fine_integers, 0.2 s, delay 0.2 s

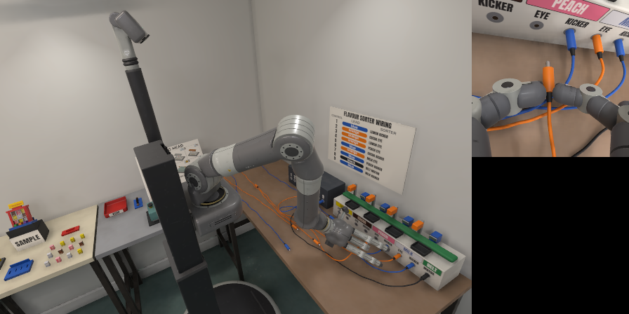R 537 -333 56, 66 -39 -64, -18 -91 38, 5, tips 0 -17 158, 30 95 176, 0 12 160, -30 95 176. Base. Camera -148 -779 882, 36 82 -45, 88 -46 -14
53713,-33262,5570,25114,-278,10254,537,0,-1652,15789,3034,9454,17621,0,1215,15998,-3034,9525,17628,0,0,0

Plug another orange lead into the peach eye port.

56609,-33155,4500,24375,501,9794,18,0,-966,15387,3034,9451,17619,0,221,15392,-3034,9502,17643,7,0,2
